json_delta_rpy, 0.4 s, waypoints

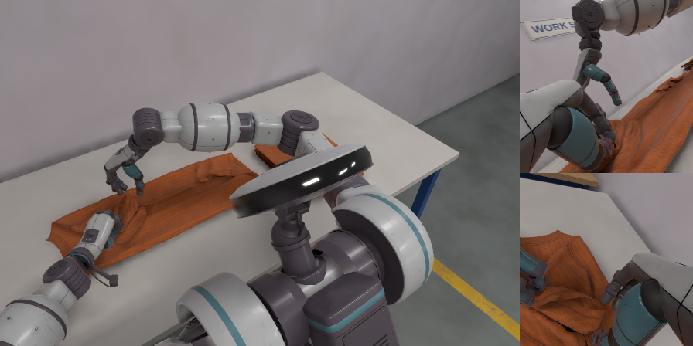R 779 116 883, -13 -7 -99, 78 61 -15, 43, tips 21 27 153, 30 90 155, 6 90 154. L 680 208 845, 51 -44 -74, -57 48 -67, 0, tips 22 -55 149, 30 -67 153, 6 -67 153. Base. Camera -195 379 1792, 59 -47 -66, -59 -80 4

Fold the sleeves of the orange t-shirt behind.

{"right": {"position": {"x": 8.3, "y": 13.6, "z": -21.1}, "rotation": {"roll": 3.2, "pitch": -5.1, "yaw": 5.8}, "grip": 0.39, "thumb": {"thumb_x": 0.0, "thumb_y": -2.2, "thumb_z": 0.0}, "index": {"index_x": 0.0, "index_y": 2.2, "index_z": 0.0}, "middle": {"middle_x": 0.0, "middle_y": 2.2, "middle_z": 0.0}}, "left": {"position": {"x": -0.2, "y": -0.6, "z": 0.5}, "thumb": {"thumb_x": 2.1, "thumb_y": -14.1, "thumb_z": -6.0}, "index": {"index_x": -0.9, "index_y": 12.7, "index_z": -5.3}, "middle": {"middle_x": 0.6, "middle_y": 3.9, "middle_z": -2.5}}, "base": {"forward": 0.1, "left": 0.0, "turn_left": 0.0}}
